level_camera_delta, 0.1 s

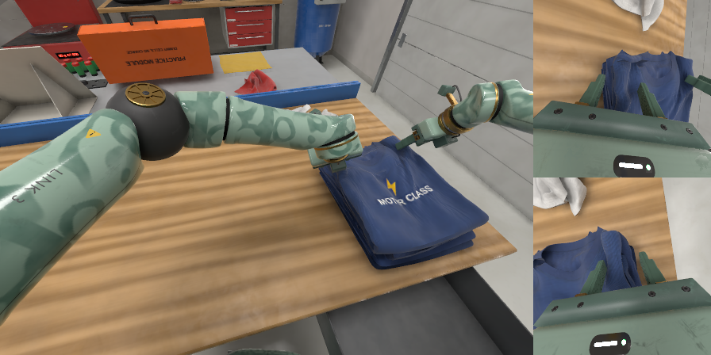R 425 405 489, -13 88 45, 97 1 26, 58. L 183 402 416, 30 79 53, 93 -37 2, 58. Base. Head 3 49. Camera 1334, 0 75 66, 100 0 0

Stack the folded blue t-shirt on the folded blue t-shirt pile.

R501483500496500499500 L500483499495499500500 B500500500
